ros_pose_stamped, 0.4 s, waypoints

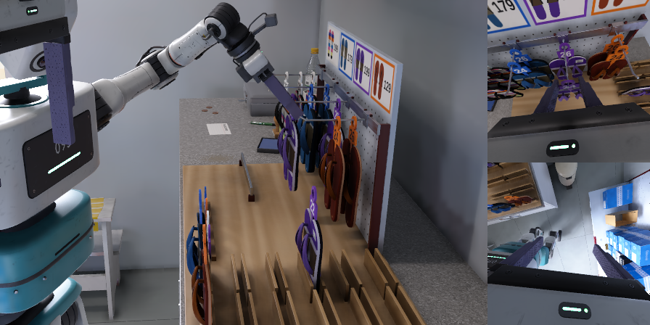R 311 -312 1345, 0 0 -100, 0 -100 0, 128. L 453 468 1194, 59 24 -77, 37 -93 0, 49. Base. Camera 702 -836 1572, -25 90 -36, 96 28 1
right_pose: {position: {x: 0.3113, y: -0.3115, z: 1.3446}, orientation: {x: 1.000, y: 0.000, z: 0.000, w: 0.000}}
right_gripper: {position: 0.1280}
left_pose: {position: {x: 0.4531, y: 0.4679, z: 1.1940}, orientation: {x: -0.923, y: -0.179, z: -0.334, w: 0.066}}
left_gripper: {position: 0.0495}
base: {forward: 0.0000, left: 0.0000, turn_left: 0.000}

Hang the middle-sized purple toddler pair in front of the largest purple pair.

right_pose: {position: {x: 0.3113, y: -0.3116, z: 1.3446}, orientation: {x: 1.000, y: 0.000, z: 0.000, w: 0.000}}
left_pose: {position: {x: 0.5055, y: 0.4888, z: 1.1884}, orientation: {x: -0.922, y: -0.178, z: -0.336, w: 0.067}}
left_gripper: {position: 0.0445}
